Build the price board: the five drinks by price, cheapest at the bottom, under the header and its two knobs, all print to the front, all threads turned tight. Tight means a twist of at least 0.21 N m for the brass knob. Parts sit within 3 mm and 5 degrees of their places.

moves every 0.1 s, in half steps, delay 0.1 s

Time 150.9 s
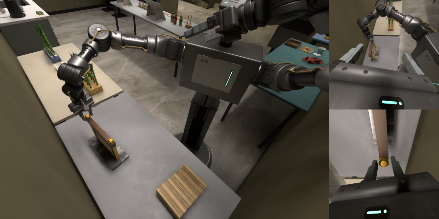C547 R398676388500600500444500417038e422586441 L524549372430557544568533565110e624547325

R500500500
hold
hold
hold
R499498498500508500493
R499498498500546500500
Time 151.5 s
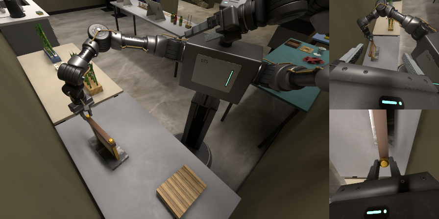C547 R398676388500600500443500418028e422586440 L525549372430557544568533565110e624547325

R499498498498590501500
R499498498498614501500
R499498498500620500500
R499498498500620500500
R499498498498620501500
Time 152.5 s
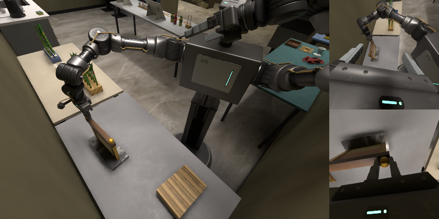C547 R398676388500600500430500572028e422590442 L525549372430557544568533565110e624547325

R499498498500622500500
R500498497500620500500e500500500
R500498497500620500500e501494502
R500498497500620500500
R500498497500620500500e500500500
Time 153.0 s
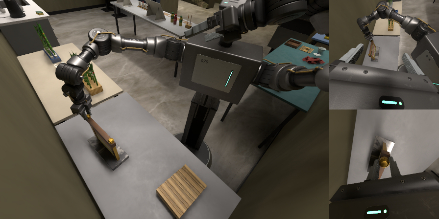C547 R398676388500600500528500596028e421590442 L524549372430557544568533565110e624547325

R500498497500620500500
R500498497500618500500e500498497
R500498497500620500500e502492499
R500498497500620500500
R500498497500620500500e500500497
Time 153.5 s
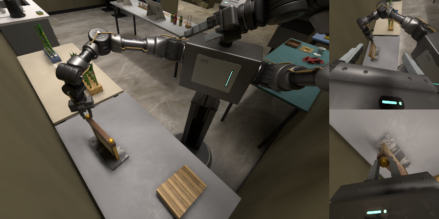C547 R398676388500600500597500524028e421590442 L524549372430557544568533565110e624547325

R499498498500620500500e500500500
R500498497500620500500
R500498497500620500500e501494502
R499498498498620501500
R499498498498612501500
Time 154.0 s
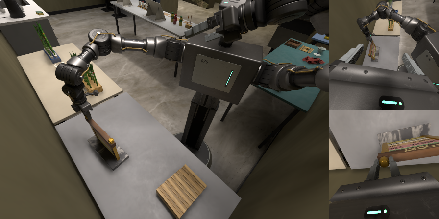C547 R398676388500600500570500428028e421591442 L524549372430557544568533565110e624547325

R499498498500574500500
R499498498500530500500
hold
hold
R499498498498498501510
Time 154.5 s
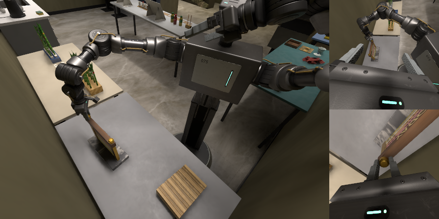C547 R398676388500600500523500403028e421592442 L524549372430557544568533565110e624547325

R499498498498492501500
R500498497500452500500e502490499
R503500500500410500500
R503500500500386500500e503482497
R501500502500382500500
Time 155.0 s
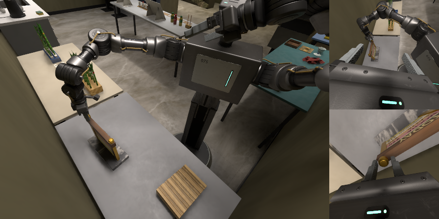C547 R398676388500600500552500414038e421591442 L524549372430557544568533565110e624547325

R500498500500380500500
R500500500500380500500
R500500500500382500500e503484495
R500500500501382502500
R500498500500380503500
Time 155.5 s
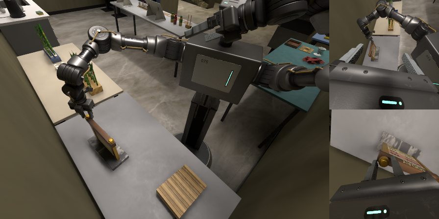C547 R398676388500600500600500501038e422587441 L524549372430557544568533565110e624547325

R503500500500380500500
R500500500500382500500e498508501
R500500500500382500500
R498500501500380500500
R500498500500380500500e500498500
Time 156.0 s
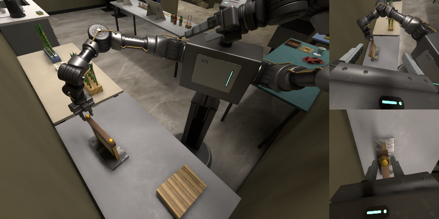C547 R398676388500600500549500587038e422586441 L525549372430557544568533565110e624547325

R500498500500380500500
R501500502500380500500e498506501
R500500500500380500500
R500500500500380500500e500502503
R500498500498380501500
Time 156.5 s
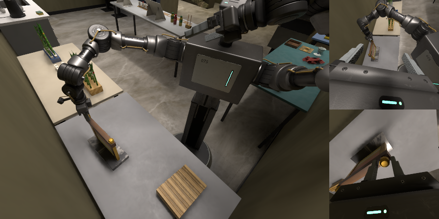C547 R398676388500600500449500586038e422586441 L525549372430557544568533565110e624547325

R500500500498380501500e500500503
R500500500500380500500
R502500499500382500500e500500497
R502498499500380500500e498504501
R501500502501380502500
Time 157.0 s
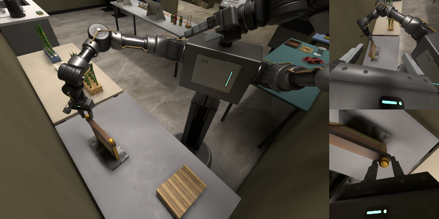C547 R398676388500600500400500499038e423585440 L524549372430557544568533565110e624547325

R500500500500380500500e500502500
R500500500500388500500
R501500502500426500500
hold
R500498500500494500500
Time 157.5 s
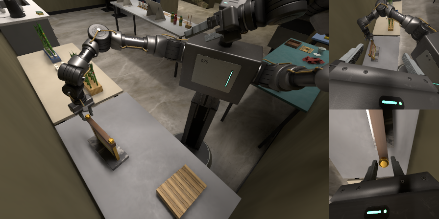C547 R398676388500600500441500419038e422586441 L524549372430557544568533565110e624547325

R500500500500500500484
R500500500
hold
hold
hold
